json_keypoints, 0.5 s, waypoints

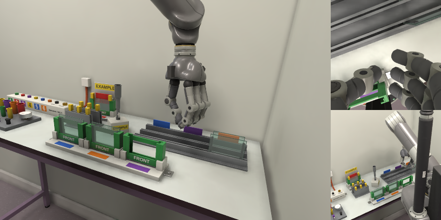R 585 -44 140, -2 -10 -99, -10 -99 10, 13, tips 0 -19 176, 30 17 178, 0 17 178, -30 17 178. Camera 120 -325 328, 76 58 -30, 62 -78 7
{"arm": {"points": [587.1, -32.2, 259.5, 586.9, -28.3, 138.5, 583.5, -60.5, 141.8], "thumb": [0.0, -18.8, 175.8], "index": [30.3, 16.9, 178.0], "middle": [0.0, 17.0, 178.5], "ring": [-30.3, 16.9, 178.2]}}

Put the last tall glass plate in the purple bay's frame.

{"arm": {"points": [660.7, -123.0, 248.9, 662.4, -120.8, 127.8, 635.1, -138.8, 131.5], "thumb": [0.0, -19.4, 176.0], "index": [30.3, 17.4, 178.6], "middle": [0.0, 16.9, 178.5], "ring": [-30.3, 17.3, 178.9]}}
